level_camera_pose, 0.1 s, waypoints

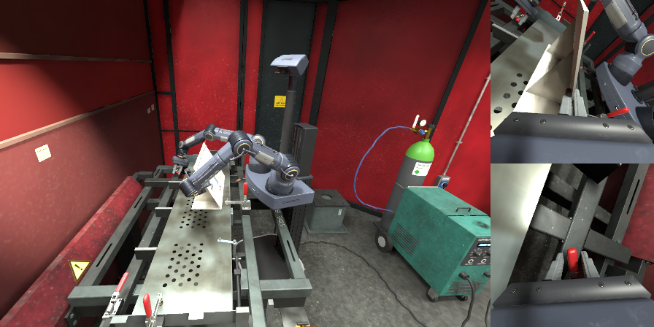R -507 799 1560, -25 90 -35, -78 -41 -48, 34. L -191 616 1073, 20 41 89, 87 -49 4, 3. Base. Camera 836, 2 41 91, 100 -5 0
R373700640475590465422459452034 L452654518520541589587451504003 B500500500

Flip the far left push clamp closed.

R373700640475590465423459452014 L452654518520541589587451503000 B500499500
